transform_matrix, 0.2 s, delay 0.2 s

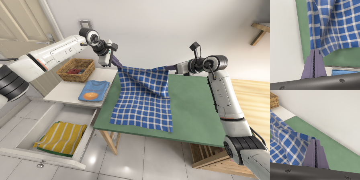R 678 -204 1004, 75 37 -55, 44 -90 -1, 2. L 714 100 997, 48 -34 -81, -83 11 -54, 2. Base. Head 0 45. Camera 152 0 1340, 71 0 -71, 0 -100 0
right matrix: 0.494 0.443 0.748 0.678 0.239 -0.896 0.373 -0.204 0.836 -0.006 -0.549 1.004; gripper: 0.002
left matrix: -0.275 -0.835 0.477 0.714 -0.934 0.114 -0.339 0.100 0.229 -0.538 -0.811 0.997; gripper: 0.002
base: 0.000 0.000 0.000
head: 0.001 0.787

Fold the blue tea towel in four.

right matrix: 0.494 0.443 0.748 0.642 0.239 -0.896 0.373 -0.199 0.836 -0.006 -0.549 0.968; gripper: 0.000
left matrix: -0.256 -0.875 0.410 0.676 -0.936 0.118 -0.331 0.106 0.242 -0.469 -0.850 0.959; gripper: 0.000
head: 0.001 0.786
